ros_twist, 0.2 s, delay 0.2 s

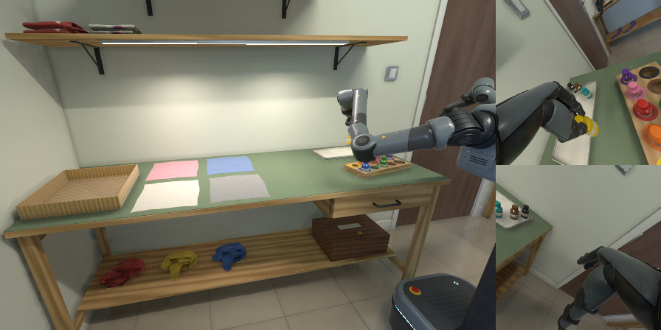R 520 -249 205, 0 0 -100, 100 0 0, 96, tips 17 -13 122, 29 106 123, 6 107 125, -18 107 121. L 589 282 173, 2 -1 -100, -61 79 -2, 13, tips 17 -31 124, 25 -59 125, 6 -62 125, -14 -43 56. Base. Camera -601 1061 489, 92 -16 -36, -17 -98 -2

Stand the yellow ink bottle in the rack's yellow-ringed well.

right_twist: {linear: {x: 0.000, y: 0.000, z: 0.000}, angular: {x: 0.00, y: 0.00, z: 0.00}}
right_gripper: {position: 0.096}
right_thumb: {thumb_x: 0.000, thumb_y: 0.000, thumb_z: 0.000}
right_index: {index_x: 0.000, index_y: 0.000, index_z: 0.000}
right_middle: {middle_x: 0.000, middle_y: 0.000, middle_z: 0.000}
right_ring: {ring_x: 0.000, ring_y: 0.000, ring_z: 0.000}
left_twist: {linear: {x: -0.199, y: 0.062, z: -0.006}, angular: {x: 0.04, y: 0.00, z: -0.51}}
left_gripper: {position: 0.000}
left_thumb: {thumb_x: 0.000, thumb_y: 0.000, thumb_z: 0.000}
left_index: {index_x: 0.000, index_y: 0.000, index_z: 0.000}
left_middle: {middle_x: 0.000, middle_y: 0.000, middle_z: 0.000}
left_ring: {ring_x: 0.000, ring_y: 0.000, ring_z: 0.000}
cmd_vel: {linear: {x: 0.000, y: 0.000}, angular: {z: 0.00}}
